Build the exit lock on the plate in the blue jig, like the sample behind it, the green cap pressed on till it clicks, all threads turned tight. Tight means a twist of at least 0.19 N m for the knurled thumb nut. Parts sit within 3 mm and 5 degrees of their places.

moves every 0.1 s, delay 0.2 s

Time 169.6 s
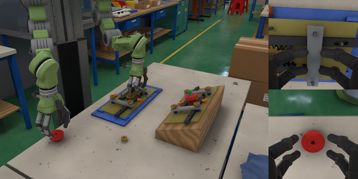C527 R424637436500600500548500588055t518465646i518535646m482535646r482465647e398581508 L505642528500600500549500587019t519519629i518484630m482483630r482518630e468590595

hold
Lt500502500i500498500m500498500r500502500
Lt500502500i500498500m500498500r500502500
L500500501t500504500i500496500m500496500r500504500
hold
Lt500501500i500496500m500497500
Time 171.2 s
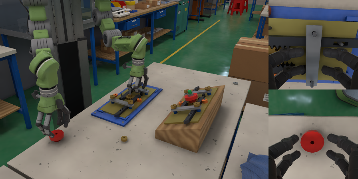C527 R425636438500600500543500591053t518465646i518535646m482535646r482465647e398581510 L506641528500600500548500588031t519524631i518477630m482477630r482524630e468590595

R529494549500448500500t500503500i500497500m500497500r500503500 L539478526500487500500
R531495551501445500500t500503500i500497500m500497500r500504500 L541481528500486500500
R531495552501445500500t500507498i500491498m500491498r500509498 L537484526501487500500m500499500
R531495552501444500500t500501500i500499500m500499500r500501500 L531486523501488500500
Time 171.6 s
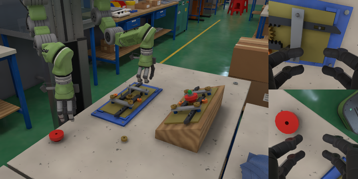C527 R436632455500600499480501598035t518474646i518525646m482525646r482476646e398579522 L518631536500600499535500594034t519525631i518475630m482475630r482525630e472587595

R530496554501444500500t500505499i500493498m500493498r500507498e498501522 L523491518500491500500
R529496555501445500500t500498502i500504502m500504502r500495502e498504520 L516495513500494499500
R528495556501445500500t500498501r500496501e499504517 L508498507
R528495556501444500500e500503514
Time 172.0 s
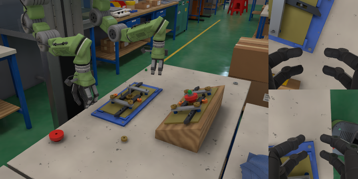C527 R449630478500600499414500550028t518477646i518521645m482521645r482480645e397578534 L532625546499600499518501598036t519526631i518474630m482474630r482526631e477583596

R527502556502444500500e501504512
R526508555502445500500m500501500e502503510 L499499500
R524514550501450500500
R521517542501457499500 L500499500500499500500
